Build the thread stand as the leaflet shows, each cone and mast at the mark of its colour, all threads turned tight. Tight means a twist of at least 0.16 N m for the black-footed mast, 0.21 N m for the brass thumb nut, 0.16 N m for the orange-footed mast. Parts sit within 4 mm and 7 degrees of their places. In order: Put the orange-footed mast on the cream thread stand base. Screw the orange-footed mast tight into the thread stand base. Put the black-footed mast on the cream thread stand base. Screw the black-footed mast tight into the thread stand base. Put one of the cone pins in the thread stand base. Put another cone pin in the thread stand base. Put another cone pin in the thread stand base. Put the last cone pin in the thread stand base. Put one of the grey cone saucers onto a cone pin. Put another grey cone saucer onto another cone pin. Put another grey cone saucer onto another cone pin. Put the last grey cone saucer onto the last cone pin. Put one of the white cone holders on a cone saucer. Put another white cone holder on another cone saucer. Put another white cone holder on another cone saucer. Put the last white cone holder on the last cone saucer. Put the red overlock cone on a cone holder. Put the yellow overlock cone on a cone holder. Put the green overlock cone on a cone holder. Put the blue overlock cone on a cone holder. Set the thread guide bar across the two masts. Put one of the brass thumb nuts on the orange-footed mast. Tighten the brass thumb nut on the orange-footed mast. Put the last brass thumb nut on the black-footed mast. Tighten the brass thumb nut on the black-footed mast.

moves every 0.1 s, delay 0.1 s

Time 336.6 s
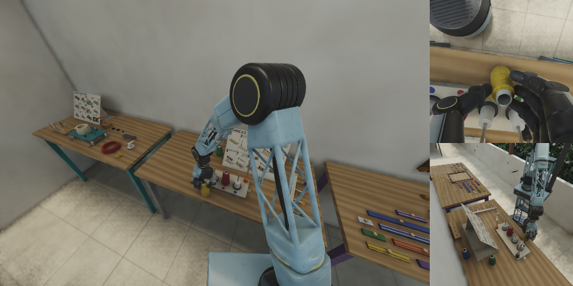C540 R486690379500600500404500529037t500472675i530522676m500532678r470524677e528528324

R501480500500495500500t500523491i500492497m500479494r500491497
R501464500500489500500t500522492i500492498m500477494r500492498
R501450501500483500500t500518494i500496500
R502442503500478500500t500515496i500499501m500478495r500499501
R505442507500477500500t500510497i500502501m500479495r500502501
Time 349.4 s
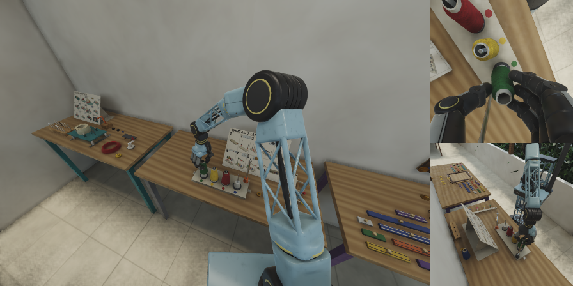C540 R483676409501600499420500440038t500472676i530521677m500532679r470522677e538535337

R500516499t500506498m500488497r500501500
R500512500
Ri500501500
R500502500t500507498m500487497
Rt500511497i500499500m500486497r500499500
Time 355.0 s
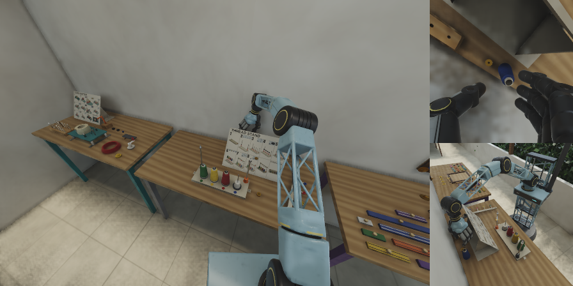C540 R568665483489599507403491478058t500459675i530539678m500539678r470539678e576571365

hold
hold
R500505498499496500500
R499510496499492500500
R500514495499490500500
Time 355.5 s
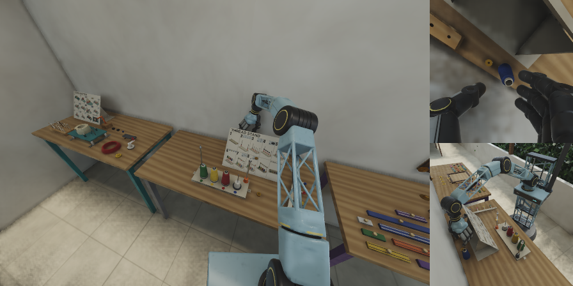C540 R568665483489599506403491476058t500459675i530539678m500539678r470539678e576572365

R500514494498488500500
R499514494498486501500
R498515495498486501500
R498515496499487502500
R497515497501490502500
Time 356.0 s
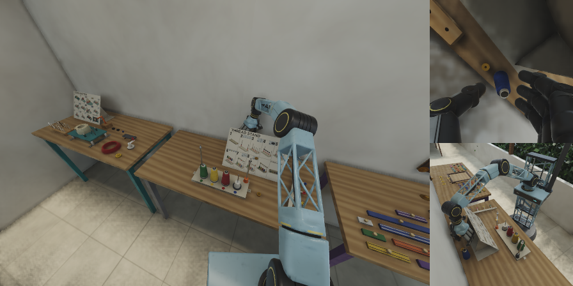C540 R567673480488599500412489455058t500459675i530539678m500539678r470539678e578576367

R497515499502495503500
R495514501503500503500
R495513505503506502500
R494511507504509501500
R493510508504510499500
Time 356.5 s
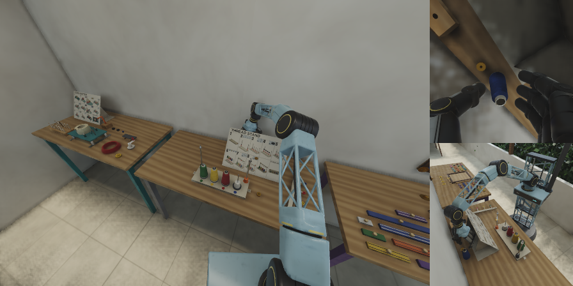C540 R565681480483599503415487449058t500459675i530539678m500539678r470539678e581578367

R492508509504511498500
R490508510504511497500
R491508510503511496500
R492509510503510495500
R492510510503509495500
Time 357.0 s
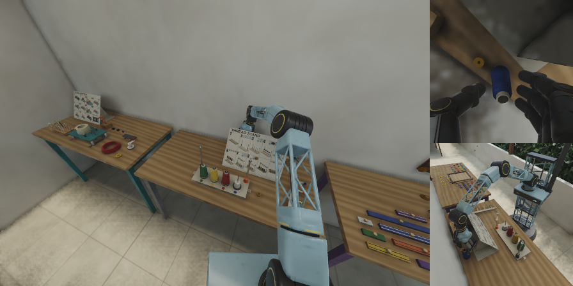C540 R560686485489599512406493467058t500459675i530539678m500539678r470539678e575577368

R494509507502507496500
R497508503501504498500
R499505501501501499500
hold
hold
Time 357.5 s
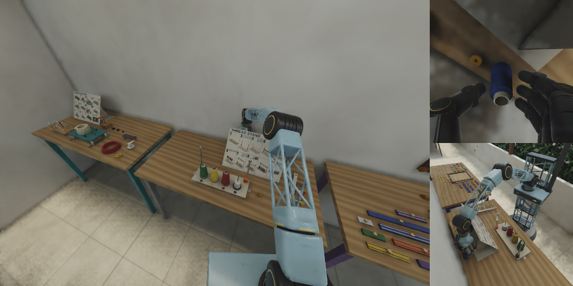C540 R558691488496599516403500477058t500459675i530539678m500539678r470539678e568579370

Rt500501500i500499500m500498500r500498500
R500500500t500505500i500495500m500495500r500495500
Rt500508500i500492500m500491500r500491500
Rt500511500i500489500m500489500r500489500
Rt500504500i500498500m500498500r500499500
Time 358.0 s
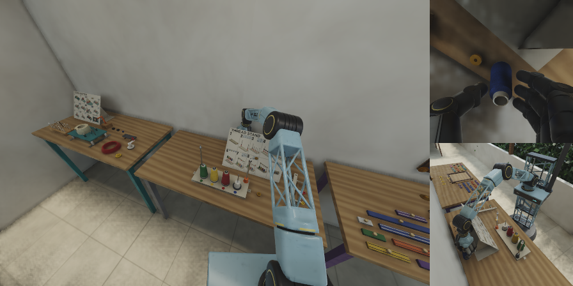C540 R558690489496599516403500476047t500464675i530534678m500533678r470533678e568579370

Rt500503500i500498500m500498500r500498500
Rt500507498i500497499m500496499r500497499
Rt500511497i500494498m500493498r500493498
Ri500495499
Rt500509498i500496500m500491498r500496500
Ri500497500m500490498r500497500
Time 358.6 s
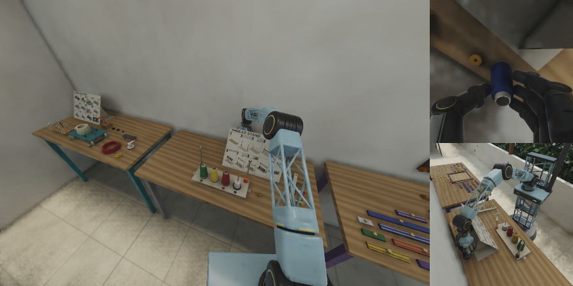C540 R558690489496599516403500476038t500471675i530526677m500531678r470525677e568579370

Rm500489498
Rt500508499i500498500m500488498r500498500
R500499500t500511497i500497499m500486497r500497499
R502495498499499501500t500520493i500493498m500482495r500493498
R503491496499496502500t500522492i500492498m500480494r500492498
R507488493499493504500t500520493m500478494
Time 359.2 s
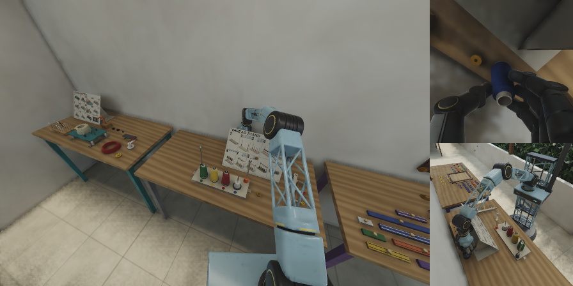C540 R558689488495599515403499475036t500474674i530519675m500533679r470519675e569579370

R508489490498491505500t500516495m500479495
R510490489497490505500t500511497i500500501m500480496r500501501
R509491489496489504500t500507498i500502501m500481496r500503501
R509491489496488503500t500504499i500504501m500483496r500505501
R509491490496488502500t500502500i500505502m500485497r500505502
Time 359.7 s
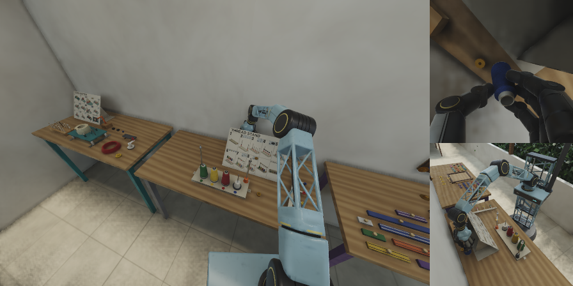C540 R563683482485598508411490456037t500475675i530517676m500534680r470517676e579577367

R508488492496490501500t500501500i500505502m500487497r500505502
R507486493496492499500t500501500i500504501r500504501
R505484496496497498500t500501499i500503500m500490497
R504482499497503497500t500502499r500502500
R504483502498509497500t500504499m500489497r500501500
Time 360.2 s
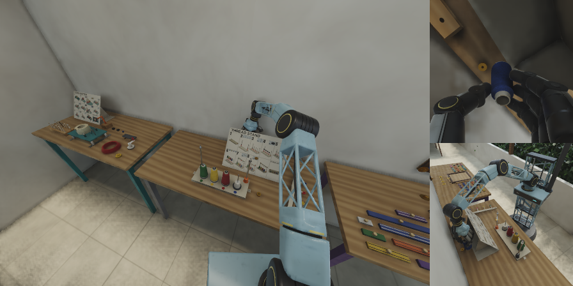C540 R566676479486599500415488449038t500470676i530523677m500531679r470523677e580577367

R503483504500513498500t500509498i500499500m500489497r500498500
R501484505501515499500t500514496i500496499m500486497r500495499
R500484505501515499500t500517495i500494499m500485496r500494499
R500484505502513499500t500515495i500496499r500496499
R499482506502512500500t500511497m500486496r500499500
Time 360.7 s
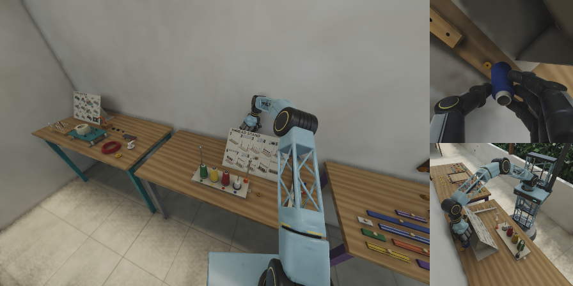C540 R567668482489599504405491470036t500473676i530519676m500532679r470518677e577573366

R498474505503511500500t500506498i500502500m500487496r500502500
R496466504503510500500t500504499i500503501m500488497r500504501
R495462501502507500500t500502499i500504501r500504501
R495462500501504501500
R496463500501503501500t500505499m500487497r500501500
